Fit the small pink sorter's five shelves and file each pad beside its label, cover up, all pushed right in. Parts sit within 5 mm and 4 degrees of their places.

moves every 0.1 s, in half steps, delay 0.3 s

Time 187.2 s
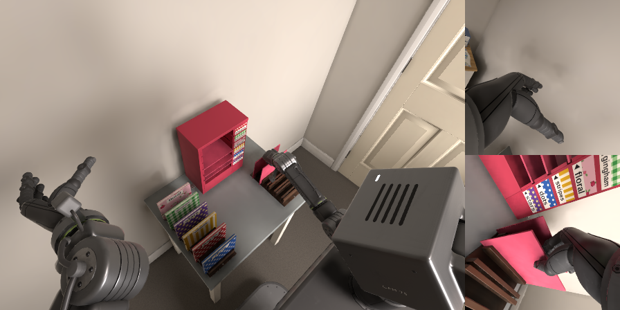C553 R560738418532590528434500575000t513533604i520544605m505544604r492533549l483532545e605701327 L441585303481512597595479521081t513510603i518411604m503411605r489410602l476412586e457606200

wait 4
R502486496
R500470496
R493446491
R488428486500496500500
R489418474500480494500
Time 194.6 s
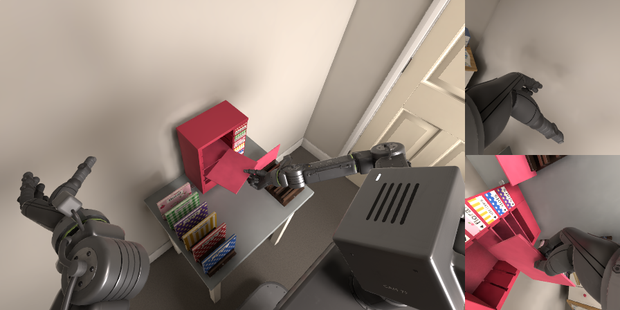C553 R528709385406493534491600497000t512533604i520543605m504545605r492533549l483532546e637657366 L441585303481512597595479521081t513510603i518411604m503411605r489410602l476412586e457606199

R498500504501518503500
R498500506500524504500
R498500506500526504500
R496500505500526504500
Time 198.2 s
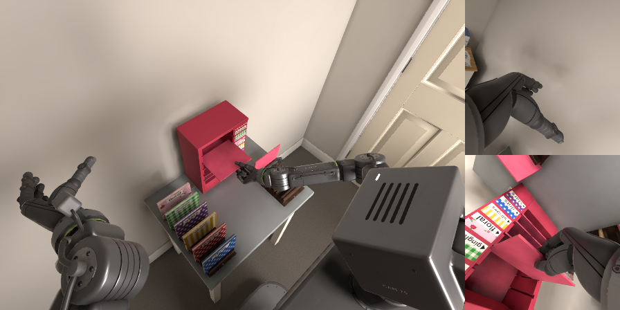C553 R519709395419488558485599499000t512533604i520543605m504545605r492533549l483532546e626669364 L441585303481512597595479521081t513510603i518411604m503411605r489410602l476412586e457606199

R464498541
R453498556
R442498567
R439498570
R441496569
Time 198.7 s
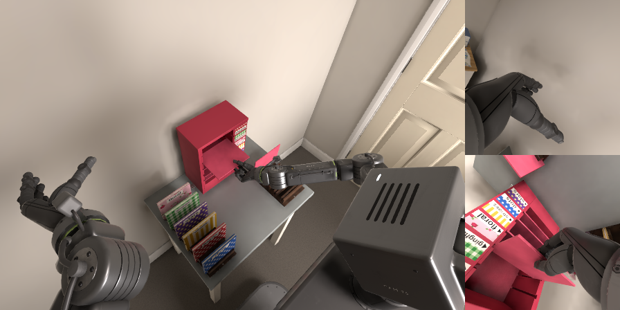C553 R516709397419487558484599499000t512533604i520543605m504545605r492533549l483532546e624669365 L442585303481512597595479521081t513510603i518411604m503411605r489410602l476412586e457606199

R449496561
R460496549
R471496533
R483496521
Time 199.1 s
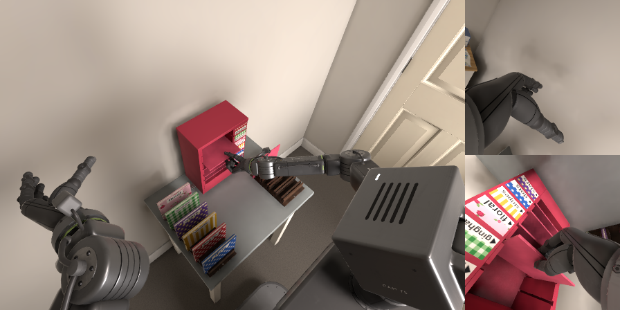C553 R507709408419487558484599500000t512533604i520543605m504545605r492533549l483532546e614669368 L441585303481512597595479522081t513510603i518411604m503411605r489410602l476412586e457606199

R491496511
R496496505
hold
hold
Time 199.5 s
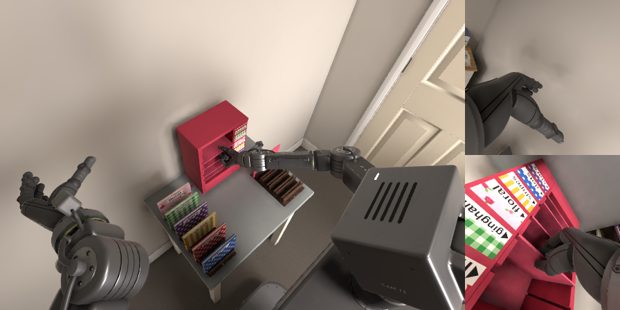C553 R501709415419487558484599500000t512533604i520543605m504545605r492533549l483532546e607668370 L441585303481512597595479521081t513510603i518411604m503411605r489410602l476412586e457606199

hold
R498496504t502511496i498494497m500496498l499500500
R498496504t501500500i500500501m500499500l500500501
Rt500499500i500501500m500501500l501500500
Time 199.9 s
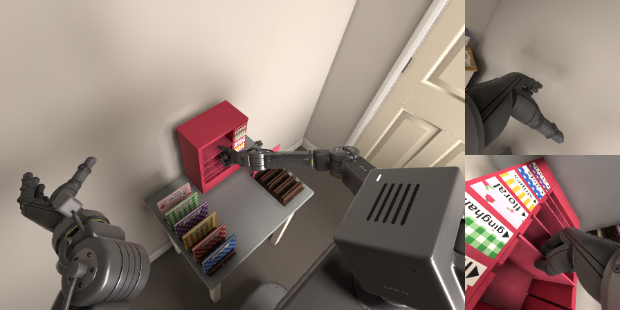C553 R501709415419487558484599499000t512533604i520543605m504545605r492533549l483532546e606667370 L442585303481512597595479521081t513510603i518411604m503411605r489410602l476412586e457606199

Rt500498500i500501500m500501500l501500500
Rt500498500i500501499m500501499
Rt500497500i500504500m500502500
R504498495t500492500i500510498m500509500r500500502l500500501
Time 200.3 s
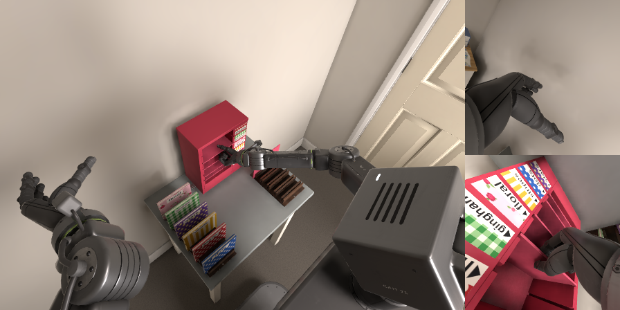C553 R500709416419487558484599499002t512532604i520546607m504547606r492533549l483532546e605667370 L441585303481512597595479521081t513510603i518411604m503411605r489410602l476412586e457606199

R508498492t501488500i501518497m500513500r500499502l500500502
R512500486i501519496m501512500r499501504
R521504476i500511498m501512500r499501503
R535506463i499501501m501512500r500500502l500501503
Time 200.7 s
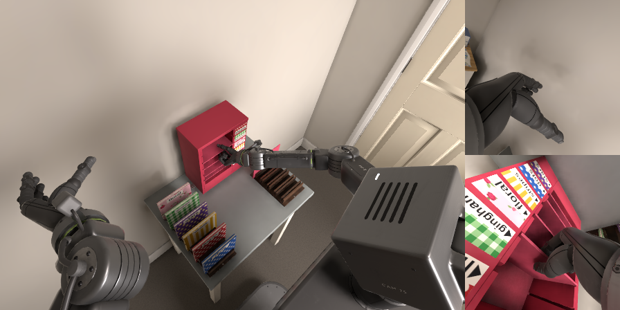C553 R500709416419487558484599500008t512528604i520548607m505550605r492533549l483531546e605667370 L441585303481512597595479521081t513510603i518411604m503411605r489410602l476412586e457606199

R543504453497502501500m501509500r500500502
R556506448492512510500
R562506450483524521500m500499500e560548453
R569512459472542536500m500496500r500500501e555568434
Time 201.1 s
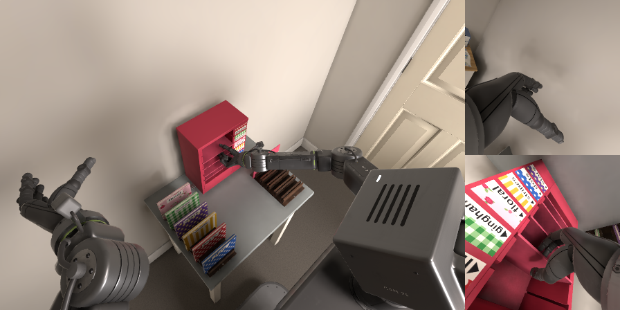C553 R502709413419487558484599499031t513519604i520564604m505561605r492534553l482532548e608668369 L441585303481512597595479521081t513510603i518411604m503411605r489410602l476412586e457606199

R571516471462558549500m499495500r500500501
R571520486451574562500
R573524502444586572500
R574528515437594580500
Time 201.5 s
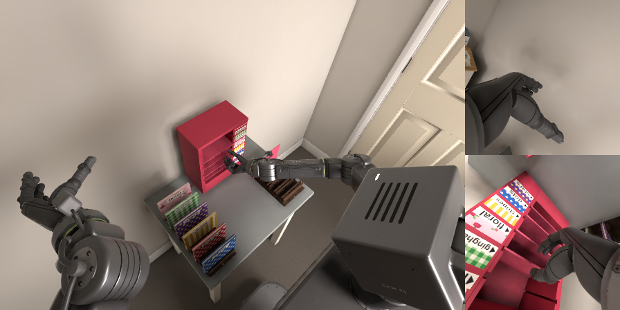C553 R511710406427486567476597494032t513518604i519561605m506564605r492534555l482532550e618673364 L441585303481512597595479521081t513510603i518411604m503411605r489410602l476412586e457606199

R576530525433598583500
R577530534432602587500
R576530542432602587500
R573530549430604586500
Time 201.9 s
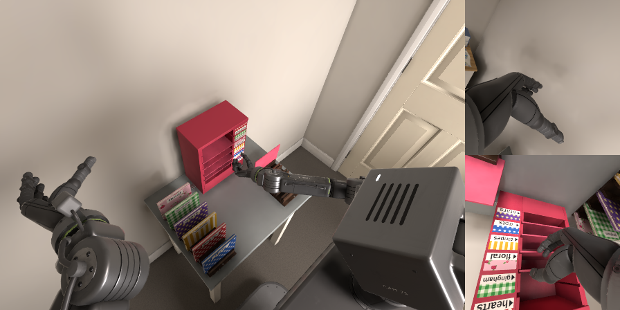C553 R523713406465490593440579486030t513518604i519561605m505561605r492534555l482532550e621687349 L441585303481512597595479521081t513510603i518411604m503411605r489410602l476412586e457606200

R569528552430602586500
R566528555430602586500
R561524556433600585500
R556522553435594579500e427500509
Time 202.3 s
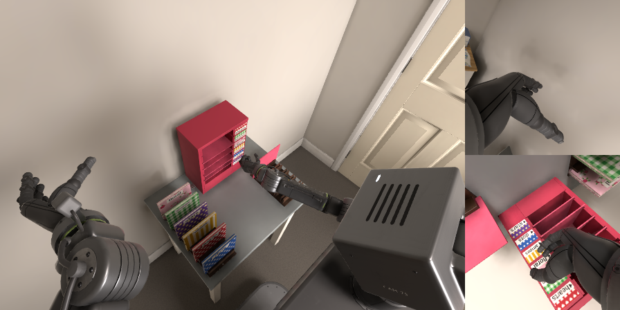C553 R536719412515522596409541505030t513518604i519561605m505561605r492534555l482532550e615696335 L441585303481512597595479521081t513510603i518411604m503411605r489410602l476412586e457606200

R549520548440586573500e441492523
R542516541450572564500e453488530
R532512533460558550500
R521506522474538532500
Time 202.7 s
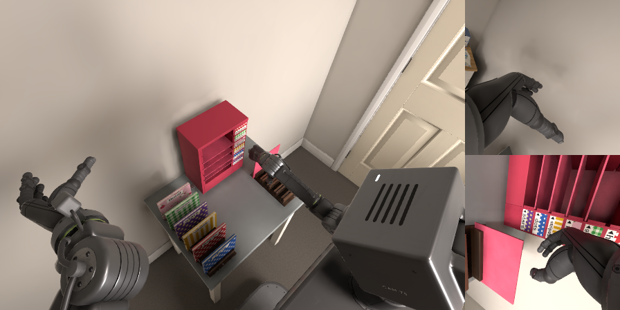C553 R547724420539566564411509545030t513518604i519561605m505561605r492534555l482532550e603699331 L441585303481512597595479521081t513510603i518411604m503411605r489410602l476412586e457606200

R511502511486522518500
R506500502
hold
hold
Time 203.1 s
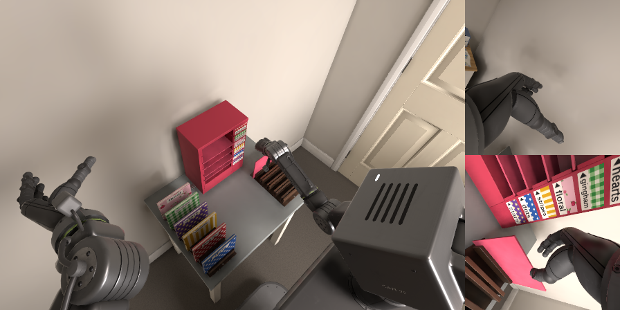C553 R552727425533589532431500572030t513518604i519561605m505561605r492534555l482532550e597698335 L441585303481512597595479521081t513510603i518411604m503411605r489410602l476412586e457606200

hold
R504512502t500504500i500496500m500496500
R506524502501498498500
R506540500m500496500
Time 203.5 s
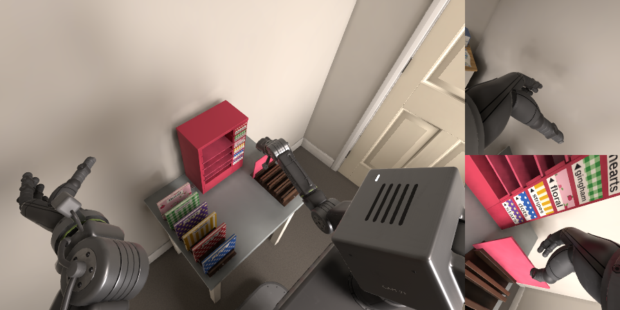C553 R552727426531591528434499575030t513518604i519561605m505561605r492534555l482532550e596697335 L441585303481512597595479521081t513510603i518411604m503411605r489410602l476412586e457606199

R504548500t500503500i500496500m500496500e510500502
R503546499t500503500i500496500m500496500e509498504
R503538499t500503500i500496500m500496500
R503526499t500503500i500496500m500496500
